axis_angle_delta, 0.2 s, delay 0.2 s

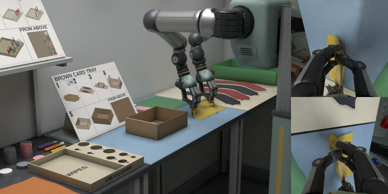R 448 -131 56, -35 -7 -94, -92 -16 35, 0, tips 0 -4 143, 23 1 144, 0 13 148, -23 2 144. L 415 37 56, -36 -5 -93, 92 16 -36, 0, tips 0 0 141, 23 -1 144, 0 -15 149, -23 -3 145. Base. Camera -1010 1658 646, 71 -65 -25, -68 -74 -1

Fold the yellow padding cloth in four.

right position: 1.8 0.3 -1.5; rotation: -0.16 0.99 0.00 4.9; thumb: 0.0 0.8 -0.4; index: 0.0 0.0 0.0; middle: 0.0 -1.3 -0.5; ring: 0.0 -0.1 -0.1
left position: 1.7 0.3 -1.6; rotation: -0.17 0.99 0.00 4.9; thumb: 0.0 -0.4 -0.2; index: 0.0 0.0 0.0; middle: 0.0 1.5 -0.6; ring: 0.0 0.2 -0.1
base: 0.0 0.0 0.0
